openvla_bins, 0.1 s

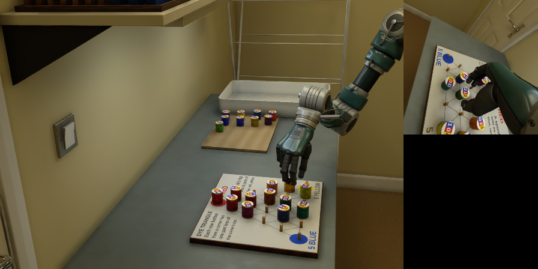R 257 116 1306, 0 94 33, -65 25 -72, 38, tips 15 20 124, 24 73 125, 6 74 125, -10 41 62, -22 40 56. Base. Camera 708, -4 -93 -37

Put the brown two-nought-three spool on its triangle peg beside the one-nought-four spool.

123 115 141 129 135 130 103 128 128 128 128 128 128 128 128 128 128 128 128 128 128 128 128 128 128
